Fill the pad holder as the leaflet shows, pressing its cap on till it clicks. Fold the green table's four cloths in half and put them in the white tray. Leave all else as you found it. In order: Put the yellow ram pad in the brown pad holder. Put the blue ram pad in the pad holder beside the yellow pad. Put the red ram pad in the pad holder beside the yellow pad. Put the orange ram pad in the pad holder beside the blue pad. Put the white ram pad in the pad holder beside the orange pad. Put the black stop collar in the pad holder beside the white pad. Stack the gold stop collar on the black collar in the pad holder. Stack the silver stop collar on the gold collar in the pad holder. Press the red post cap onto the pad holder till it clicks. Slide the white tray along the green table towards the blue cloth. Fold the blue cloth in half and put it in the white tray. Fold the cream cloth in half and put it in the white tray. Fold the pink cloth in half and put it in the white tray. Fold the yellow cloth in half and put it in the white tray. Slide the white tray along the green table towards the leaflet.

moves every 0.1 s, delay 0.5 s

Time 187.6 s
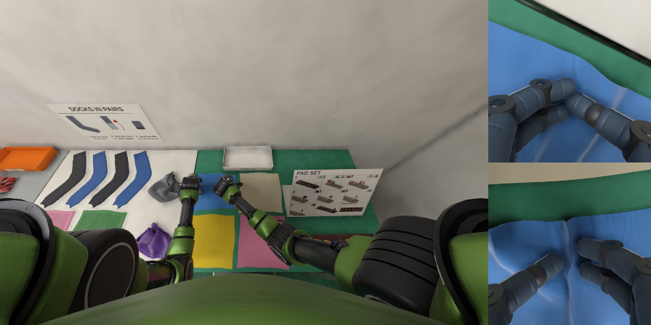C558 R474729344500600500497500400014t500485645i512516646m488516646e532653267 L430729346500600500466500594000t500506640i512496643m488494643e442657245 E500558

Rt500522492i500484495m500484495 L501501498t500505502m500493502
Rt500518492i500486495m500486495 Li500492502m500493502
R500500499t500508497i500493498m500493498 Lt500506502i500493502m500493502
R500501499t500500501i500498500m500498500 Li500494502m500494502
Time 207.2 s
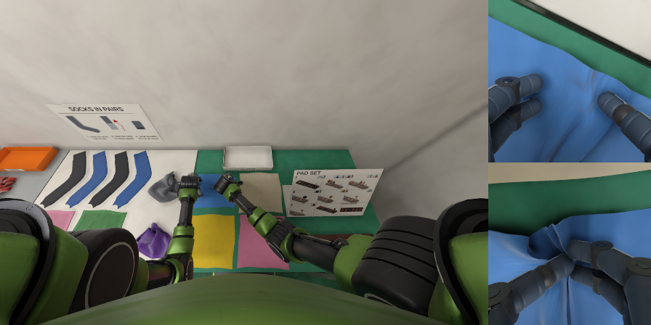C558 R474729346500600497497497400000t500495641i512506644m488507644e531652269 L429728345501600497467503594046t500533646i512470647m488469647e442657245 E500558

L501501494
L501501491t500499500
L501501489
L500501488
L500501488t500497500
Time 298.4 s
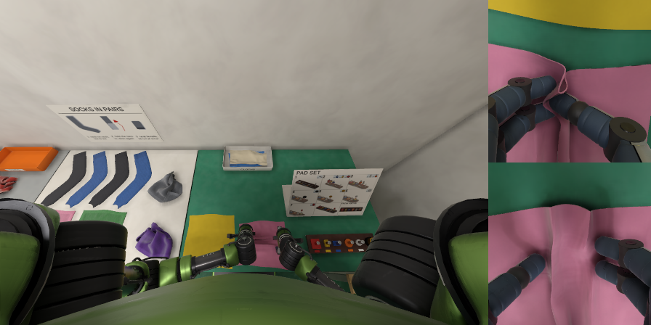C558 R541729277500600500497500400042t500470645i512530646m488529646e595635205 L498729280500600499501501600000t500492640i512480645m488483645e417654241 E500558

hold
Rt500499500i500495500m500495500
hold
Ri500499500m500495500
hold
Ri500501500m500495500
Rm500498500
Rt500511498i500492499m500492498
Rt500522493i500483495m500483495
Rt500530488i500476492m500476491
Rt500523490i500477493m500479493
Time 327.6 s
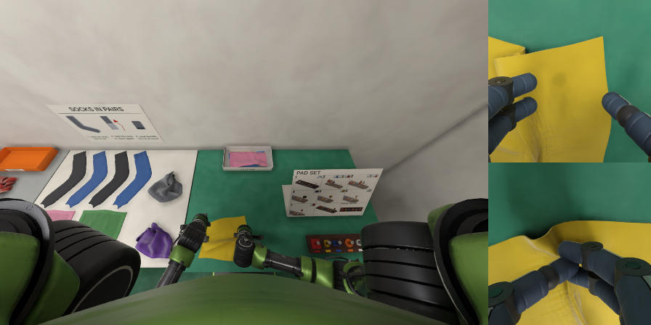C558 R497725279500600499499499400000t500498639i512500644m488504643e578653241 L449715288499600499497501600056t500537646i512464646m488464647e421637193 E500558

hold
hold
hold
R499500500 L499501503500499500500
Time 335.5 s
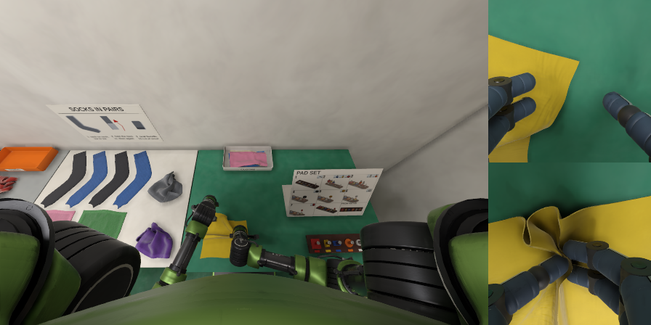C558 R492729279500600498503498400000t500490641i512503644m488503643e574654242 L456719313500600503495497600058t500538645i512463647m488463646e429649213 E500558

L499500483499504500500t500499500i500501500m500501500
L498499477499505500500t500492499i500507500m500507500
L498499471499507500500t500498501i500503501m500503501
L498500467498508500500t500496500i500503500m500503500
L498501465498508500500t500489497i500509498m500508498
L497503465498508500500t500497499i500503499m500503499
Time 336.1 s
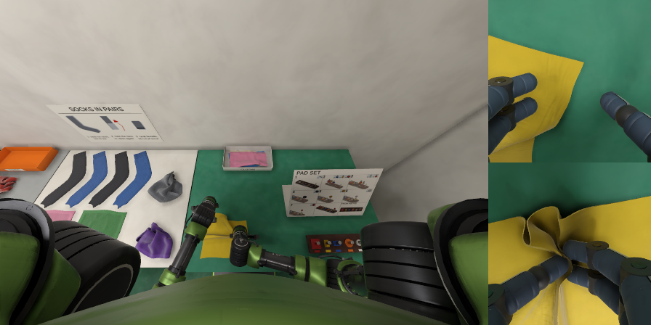C558 R492729279500600498503498400000t500490641i512503644m488503643e574654242 L455720311500600503496497600052t500534645i512465646m488466646e429649212 E500558

L498506469498507500500t500502501i500500501m500500501
L498509473498506500500
L498509480498505500500i500499501
L499508486499504500500
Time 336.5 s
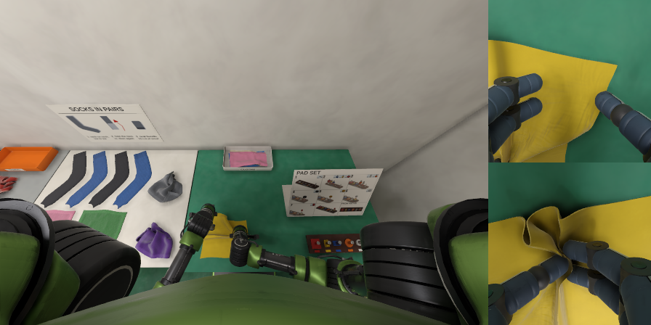C558 R492729279500600498503498400000t500490641i512503644m488503643e574654242 L455719300500600501505499600044t500530645i512469647m488469646e425645205 E500558

L500505493
hold
hold
hold
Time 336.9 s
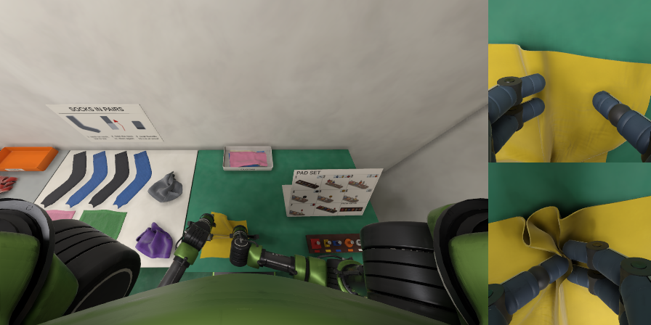C558 R492729279500600498503498400000t500490641i512503644m488503644e574654242 L454722289499600499514501599041t500529645i512471647m488471647e420639198 E500558

L501502500499501500500t500505500i500496500m500496500
L502504499
L502506499
L501507499500501499500t500501500
L500507499
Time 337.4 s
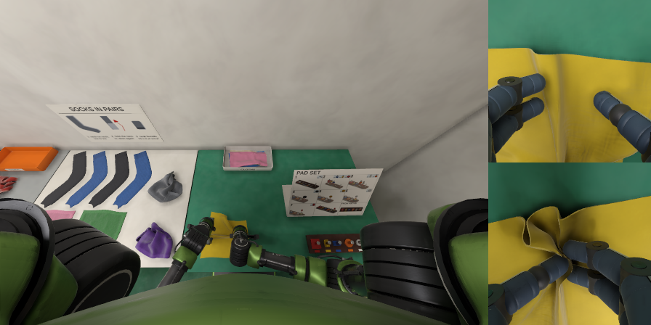C558 R492729279500600498503498400000t500490641i512503644m488503644e574654242 L454723287499600499516501599042t500530646i512471647m488471647e418638196 E500558

L500507499
L500507500
L500507500
L500507500
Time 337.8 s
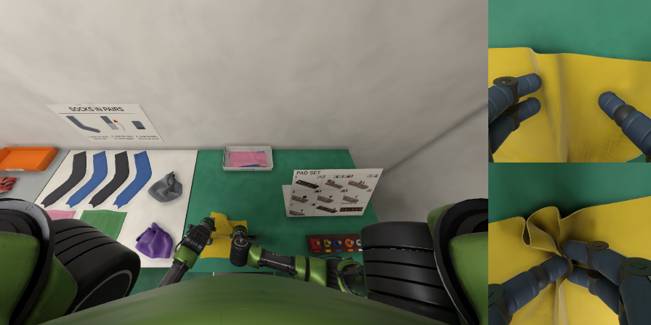C558 R492729279500600498503498400000t500490641i512503644m488503644e574654242 L454725286499600498517502598050t500534646i512468647m488467647e418638197 E500558

L501506501
hold
hold
hold
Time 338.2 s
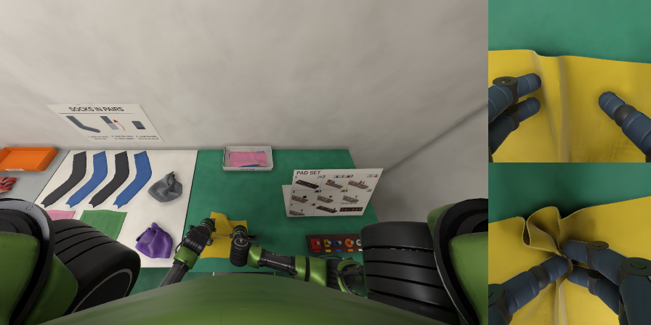C558 R492729279500600498503498400000t500490641i512503644m488503644e574654242 L454727286500600498518502598050t500534646i512467647m488467647e419639197 E500558

Lt500502501
L500503499t500496501i500505500m500505500
Lt500495500
Lt500495500m500505500
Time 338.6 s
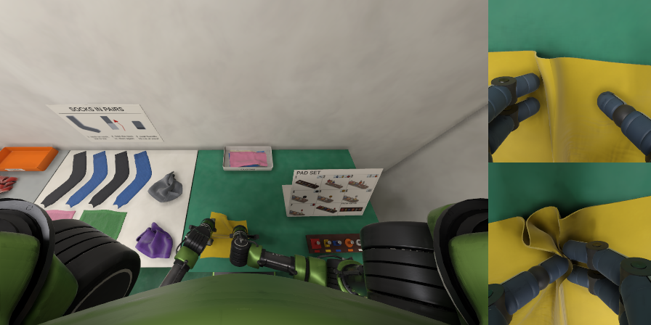C558 R492729279500600498503498400000t500490641i512503644m488503644e574654242 L454729287500600498518501598049t500533645i512466647m488467647e419639198 E500558

Lt500498500i500506500m500506500
Lt500499500m500506500
Lm500506500
Lt500499500i500501500m500506500
Lt500499500m500506500
Lm500506500
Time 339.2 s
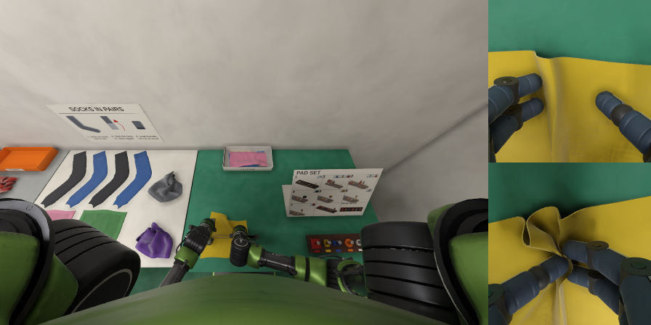C558 R492729279500600498503498400000t500490641i512503644m488503644e574654242 L454728287500600499518501598045t500531646i512468647m488470647e419639197 E500558

Lm500506500
Lm500506500
Li500502499m500502499
Lt500487497i500510497m500510496
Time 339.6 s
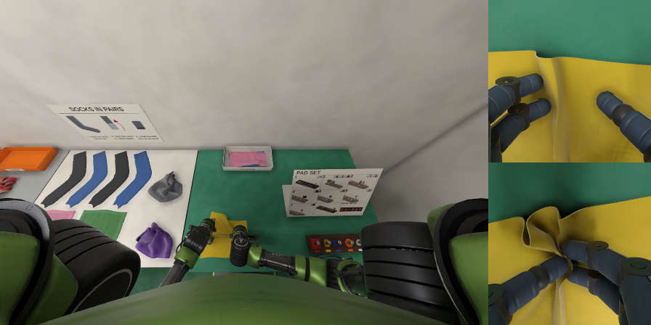C558 R492729279500600498503498400000t500490641i512503644m488503644e574654242 L454728287500600499518501598042t500532646i512469647m488478647e419639197 E500558

Lt500476492i500518495m500518492
Lt500469488i500522493m500522490
L500502499t500476490i500519494m500518493
Lt500486495i500514496m500513496
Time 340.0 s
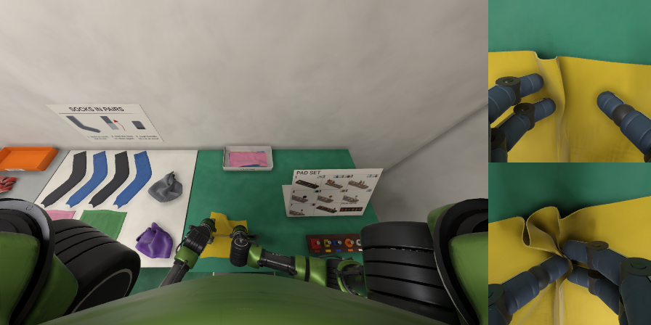C558 R492729279500600498503498400000t500490641i512503644m488503644e574654242 L454728286500600498518502598041t500533646i512470647m488481648e419639197 E500558

Lm500513496
Lt500487495i500509498m500515495
Lt500485494i500509497m500515494
Lt500484493i500510496m500516493
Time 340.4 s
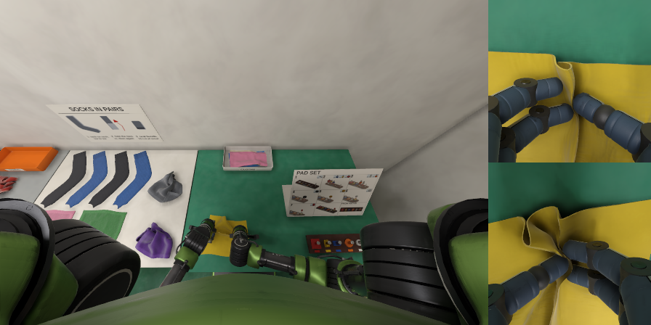C558 R492729279500600498503498400000t500490641i512503644m488503644e574654242 L454729286500600498518502598000t500509638i512489641m488498640e419639197 E500558

Lt500483492i500511496m500517493
Li500511495m500517492
Lt500482491m500518491
R501500501t500517492i500483492m500487493 L500500500500499501500t500483492m500517492
R503496501500501500500t500516492i500484492 L501495500t500484493i500509496m500516493
R505488502t500515493m500488494 L504488501500497501500
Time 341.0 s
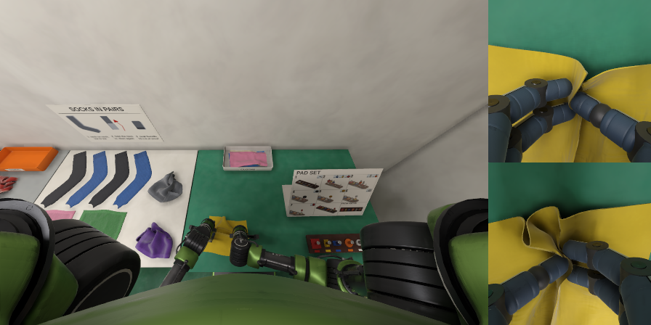C558 R492729279500600498503498400000t500490641i512503644m488503644e574654242 L454729286500600498518502598000t500509641i512494642m488499643e419639198 E500558

R508479503501502500500i500485492 L506479502501496500500
R510471505 L509470503501495500500
R513465507502502500500m500489494 L512465503501494500500
R515463510502502499500i500485493 L514463505501493501500
R517463512502502499500t500514494m500489495 L516463507502493501500
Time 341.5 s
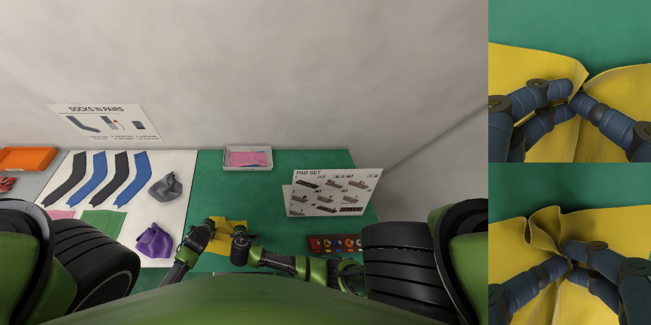C558 R492728279500600498503498400000t500490641i512503645m488503644e574654242 L454728286500600498517502598000t500509642i512494643m488499644e418639198 E500558

R519464514502502499500 L517464510502494500500
R520465516 L519465511502495500500t500485493i500509497
R521467519502501500500t500515493m500488494 L519467514501495500500
R521469521502501500500 L520469517501495501500
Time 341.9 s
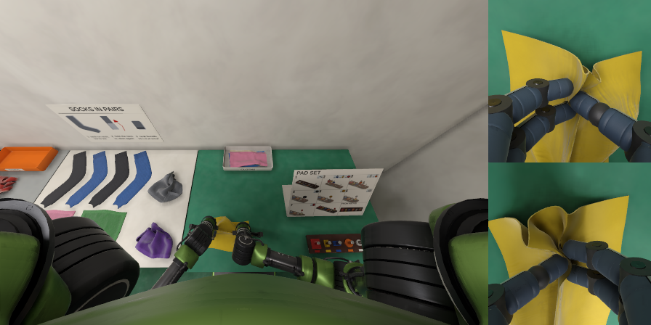C558 R496717281499600499500499400000t500490642i512503645m488503644e578653240 L458717287500600499511501599000t500509642i512494643m488499645e411638200 E500558

R520473525502501500500 L519473522502496501500i500509496
R519478529502501500500 L518478528t500484492m500516492
R517484534503501500500 L516484533502499500500
R515488537503501499500 L514489537503499500500
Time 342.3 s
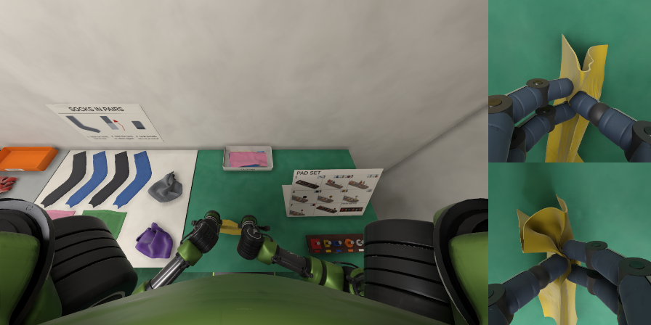C558 R502706285500600501498501400000t500490642i512503645m488503644e582651236 L463706290500600502504498600000t500509642i512494643m488500645e405640208 E500558

R513492539503500499500 L512492539503499500500
R513494541504500500500 L511494539503499500500
R513495541504501500500 L511495539503500500500
R512495541504501500500 L511495539503500500500
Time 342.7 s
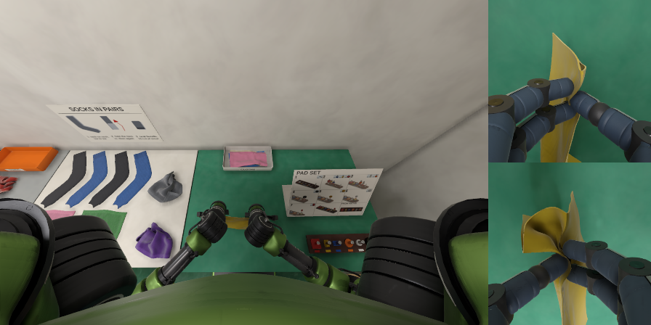C558 R509695296499600503497503400000t500490642i512503645m488503644e580650229 L471695299499600504499496600000t500509642i512495644m488500645e411646217 E500558

R512495540 L510495540503499500500
R511495540503500500500 L509495540504499500500
R509495541503501500500 L508496540
R507496541504501500500 L506497540503500500500
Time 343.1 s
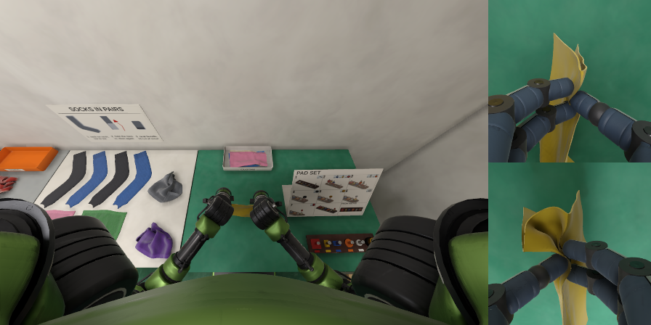C558 R514692308500600506497506400000t500490642i512503645m488503644e572652226 L475692311499600507498493600000t500509642i512495644m488500645e422652224 E500558

R505497541 L504498541503500500500
R503498541503500499500 L502499541504500500500m500516492
R502499542503500499500 L501499541
R501499542504500500500 L499499540503500500500
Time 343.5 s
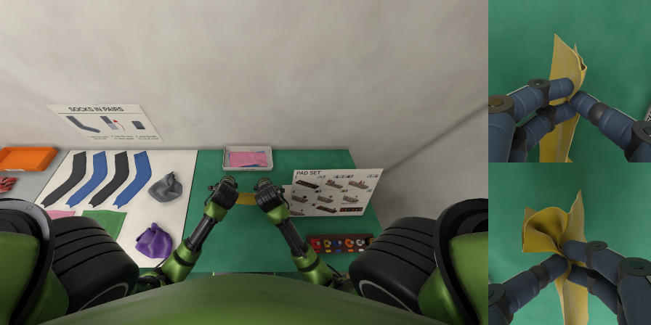C558 R518690325500600510496510401000t500490642i512503645m488503644e563654229 L480690328500599511497489599000t500509642i512495644m488500645e432655234 E500558

R500499542 L499499540503500500500i500509496
R500499542503500500500 L498499540503500501500
R500499542503500500500 L499500540503499500500
R500499542504500500500 L499500540503499500500
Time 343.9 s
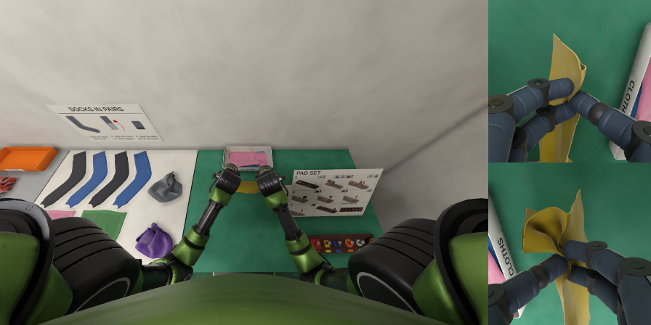C558 R520689340500599513496513401000t500490642i512503645m488503644e556656238 L481689343500599514497486599000t500509642i512495644m488500645e439657244 E500558

R500499541 L499500541504500500500
R500499541503500500500 L499499541
R500499542503500500500 L498499540503500500500
R500499542503500500500 L498499540503500500500
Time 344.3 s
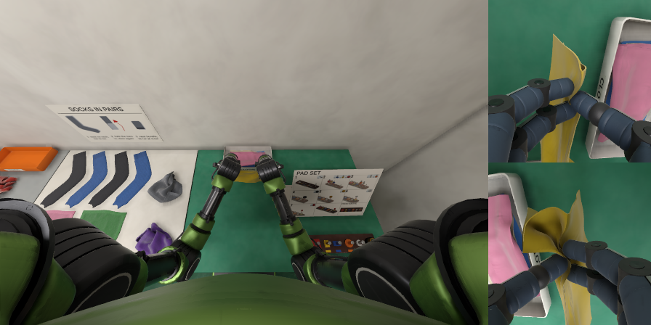C558 R520689354500599516496516401000t500490642i512503645m488503644e551657249 L482689356500599516497484599000t500510643i512495644m488500645e445656254 E500558

R500498542504500500500i500485492 L498500540503500500500
R499498542 L499500541504500500500
R500499542503500500500 L499500540
R500499542503500500500 L498501540503499500500
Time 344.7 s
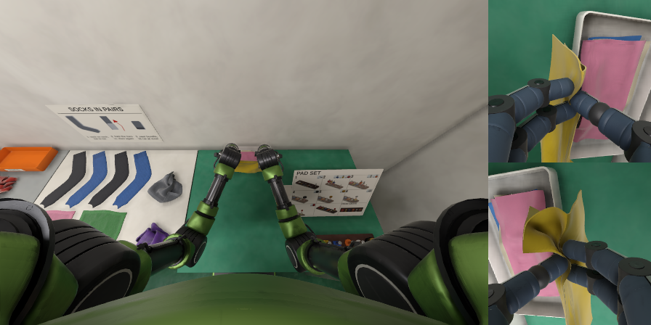C558 R521689371500598520496520402000t500490642i512503645m488503644e547656261 L482689373500598520497480598000t500510643i512495644m488500645e449655265 E500558

R500501541504500500500 L498501540504499500500
R500502541505501500500 L498503540505500501500
R500503541505501500500 L499504540505500501500
R500505541505500500500 L498506539505500500500
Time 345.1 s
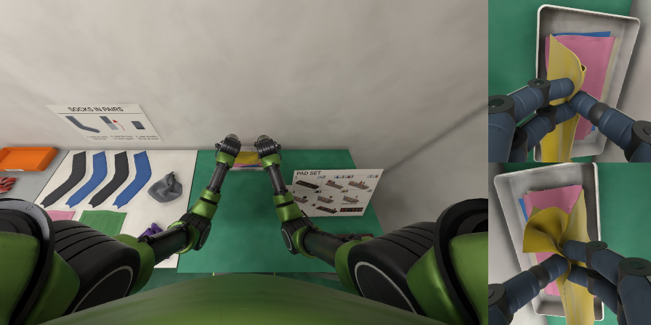C558 R521689386500597523496523403000t500490642i512503645m488503644e544653272 L482689387500597523498477597000t500510643i512495644m488500645e452651276 E500558

R500508537505500500500 L498509536505500500500
R500513532504500500500 L498514530504500500500
R499515522 L498516521m500516491
R499514512 L498516511
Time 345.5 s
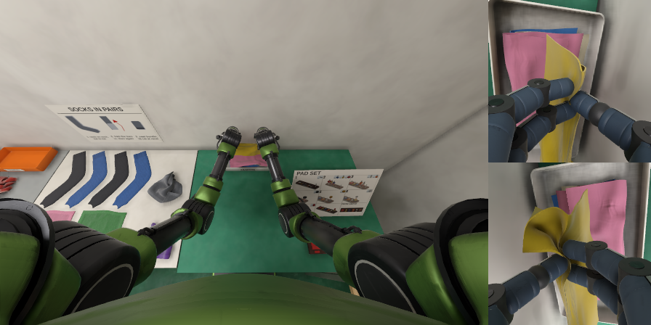C558 R521689401500596527496527404000t500490642i512503645m488503644e542648284 L482689402500596527497473596000t500510643i512495644m488500645e455647287 E500558

R499511507t500515492i500484492 L498513507t500484491i500511495m500518491
R500510506 L498512507
hold
hold
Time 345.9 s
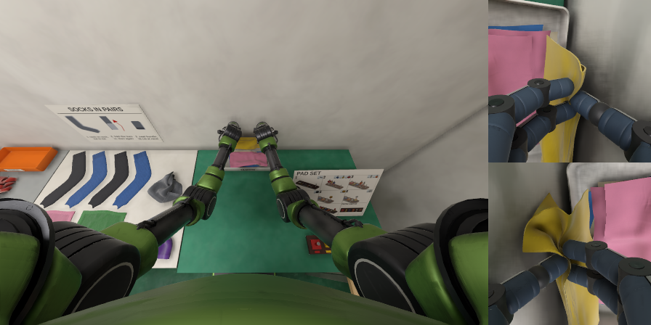C558 R521693415501595531496531405000t500490642i512503645m488503644e540642295 L482693415500595531498469595000t500509643i512495644m488500646e457640297 E500558

R500504505498500500500
hold
hold
hold
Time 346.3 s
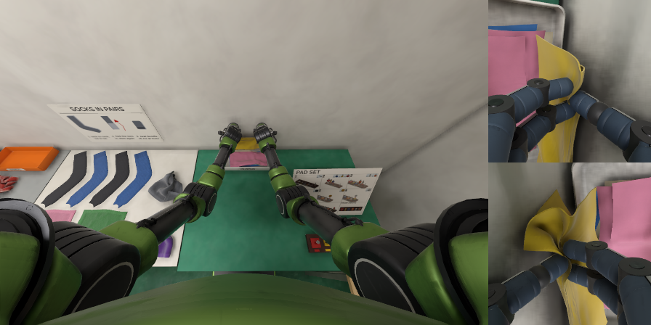C558 R521695419501594534496534406000t500490642i512503645m488503644e539641301 L482695419500594534498466594000t500509643i512494644m488499646e457639302 E500558

hold
hold
hold
hold
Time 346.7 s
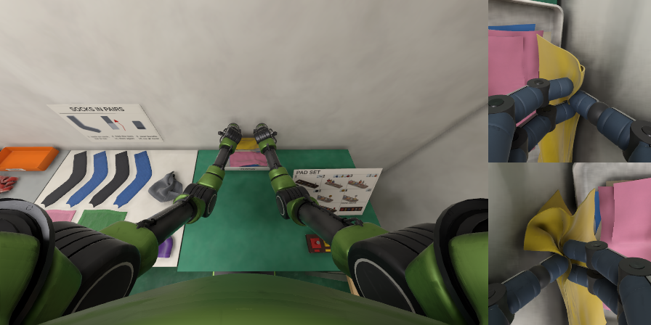C558 R521696418501594535496535406000t500490642i512503645m488503644e540641300 L482696419500593536498464593000t500509643i512494644m488499646e457639302 E500558

hold
hold
hold
hold
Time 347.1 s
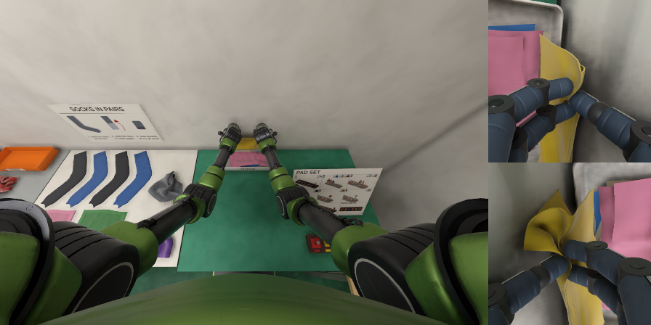C558 R521696418501594535496535406000t500490642i512503645m488503644e540641300 L482696419500593536498464593000t500509643i512494644m488499646e457639301 E500558

hold
hold
R500506498 L498508499
R500508492 L498511492
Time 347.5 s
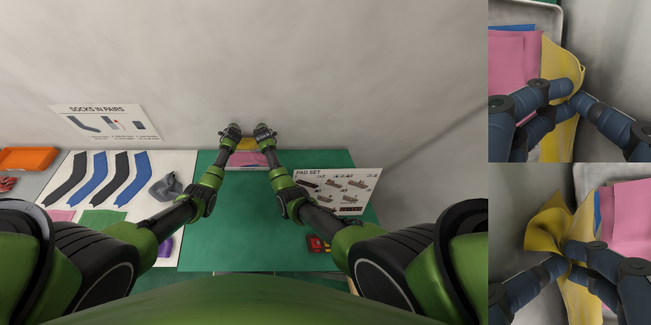C558 R521696418501594535496535406000t500490642i512503645m488503644e540641300 L482696419500593536498464593000t500509643i512494644m488499646e457639301 E500558

R499513490496500500500 L498516490495499500500t500483491
R499514489496500500500 L498516490496499500500
R499515488 L498515489
R500515489 L498515489498500500500
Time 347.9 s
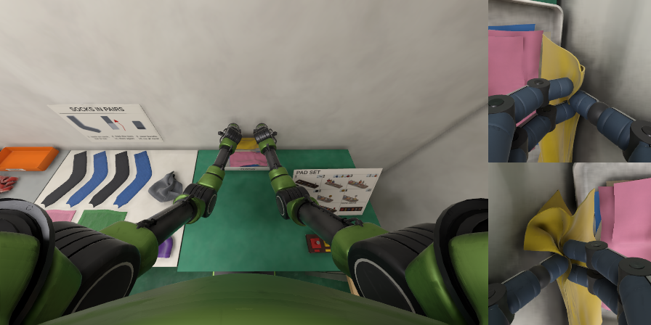C558 R521696418501594535496535406000t500490642i512503645m488503644e540641300 L482696419500593536498464593000t500509643i512494644m488499646e457639301 E500558

R500513488499500500500 L498514487498500500500
R500512487498500500500 L498514486497500500500
R499511484496500500500 L498513484496500500500
R499512482495500500500 L498512482495500501500
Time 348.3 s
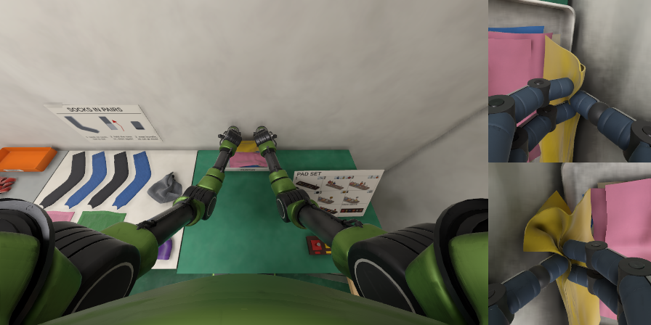C558 R521701413501595531496531405000t500490642i512503645m488503644e540642294 L482701413500595532497468595000t500509643i512495644m488500646e457640296 E500558

R499513480494500500500 L499513480495500501500
R499513480494500500500 L499515479494500500500
R500515481494500500500 L498517480494500500500
R500517483495500500500 L498518482494500500500
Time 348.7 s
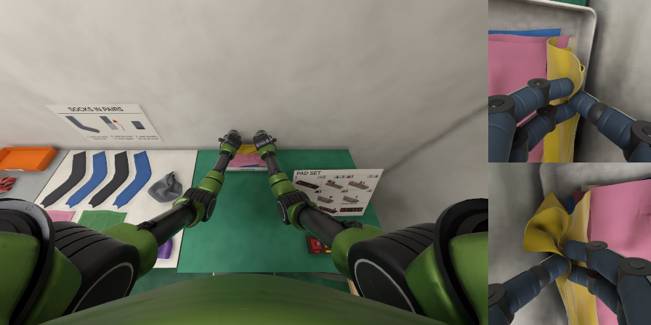C558 R521705410500595530496530405000t500490642i512503645m488503645e540643293 L482706410500596529497471596000t500509643i512495644m488500646e457641296 E500558

R499518484495500500500 L498519483495499500500
R499518484496500500500 L498519484496499500500
R499516485496501500500 L498518485496500500500
R499515486495501500500 L498516486495500501500
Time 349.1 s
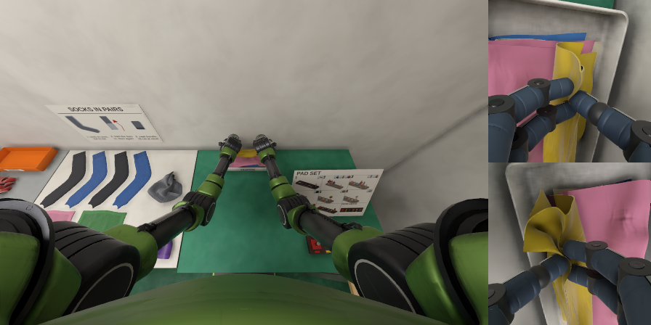C558 R521710403501597523496523403000t500490642i512503645m488503644e540645290 L482710404500597523497477597000t500509643i512495644m488500646e456643293 E500558

R499512488494500501500 L498512487495500501500
R499509490494500501500 L499509489495500500500
R500505493496500500500 L499506492496500500500
hold
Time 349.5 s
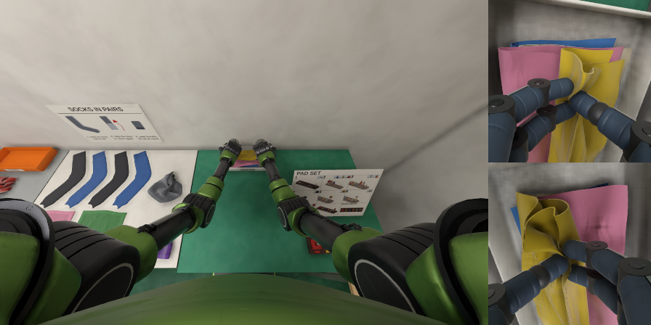C558 R521716398501598518496518402000t500490642i512503645m488503645e541646289 L482717399500598517497483598000t500509643i512495644m488500646e456644291 E500558

hold
hold
hold
hold
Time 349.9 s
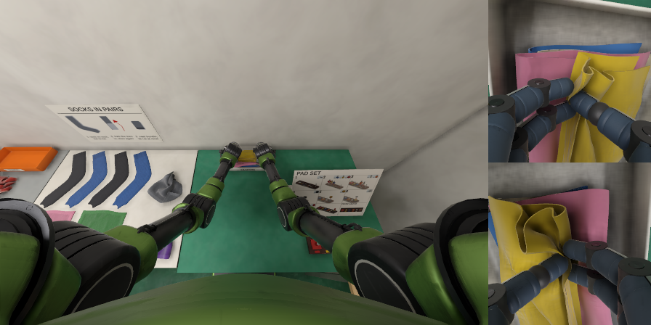C558 R521721395500599511496511401000t500490642i512503645m488503645e541646289 L482721395500599512497488599000t500509643i512495644m488500646e456644291 E500558

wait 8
R500499499 L500499499
hold
hold
hold
hold
Rt500514493i500485493m500489494 Lt500484492i500509495m500516491
